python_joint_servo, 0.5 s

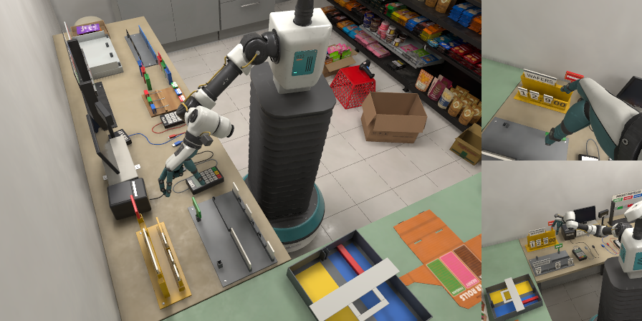R joints 19 51 115 18 -103 94, 472 -505 242, 41 6 -91, 16 -99 0, 96, tips 15 -13 123, 23 102 126, 6 106 125, -10 41 65, -22 39 59. Torso joints 357. Base. Camera 1164 -460 1139, -64 13 -75, 19 98 0
arm.servo_j([0.339, 0.895, 2.000, 0.308, -1.797, 1.644])
arm.gripper.move(0.096)
arm.move_thumb(0.015, -0.013, 0.123)
arm.move_index(0.023, 0.102, 0.126)
arm.move_middle(0.006, 0.106, 0.125)
arm.move_ring(-0.010, 0.041, 0.065)
arm.move_little(-0.022, 0.039, 0.059)
torso.move(0.357)
base.move(0.000, 0.000, 0.000)

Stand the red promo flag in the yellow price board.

arm.servo_j([0.353, 0.867, 2.001, 0.287, -1.816, 1.624])
arm.move_index(0.024, 0.106, 0.124)
arm.move_middle(0.006, 0.107, 0.125)
arm.move_little(-0.022, 0.039, 0.060)
